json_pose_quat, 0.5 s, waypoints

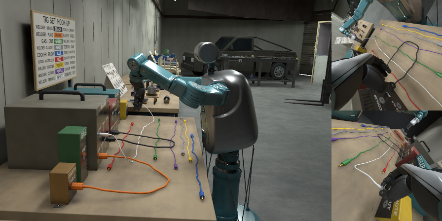R 591 -294 917, 6 0 -100, 1 100 0, 8, tips 16 33 124, 24 57 126, 7 57 125. L 508 387 1021, 18 19 -97, 9 97 21, 28, tips 15 -25 125, 24 -68 125, 6 -68 125. Base. Camera 320 1857 1324, 3 -98 -21, -100 -4 3
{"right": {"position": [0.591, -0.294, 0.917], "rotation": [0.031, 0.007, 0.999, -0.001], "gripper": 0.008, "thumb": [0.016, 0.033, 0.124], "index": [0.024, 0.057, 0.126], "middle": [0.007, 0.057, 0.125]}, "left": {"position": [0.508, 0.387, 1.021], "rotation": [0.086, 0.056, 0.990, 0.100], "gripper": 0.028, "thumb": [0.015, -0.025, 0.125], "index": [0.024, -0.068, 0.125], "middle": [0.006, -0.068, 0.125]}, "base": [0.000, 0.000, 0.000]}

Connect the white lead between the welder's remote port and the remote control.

{"right": {"position": [0.612, -0.291, 0.861], "rotation": [0.035, 0.003, 0.999, 0.002], "gripper": 0.000, "thumb": [0.018, 0.053, 0.117], "index": [0.022, 0.045, 0.122], "middle": [0.006, 0.050, 0.122]}}
